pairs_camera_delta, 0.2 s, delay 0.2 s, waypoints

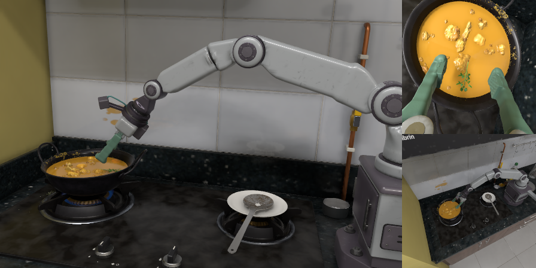R -243 40 978, -63 68 39, 13 -40 91, 65. Camera 1373, 4 -97 -25

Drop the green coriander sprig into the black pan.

position x=+61 y=-52 z=-35 rotation rx=+0.1 ry=-0.1 rz=+0.3 grip=+13
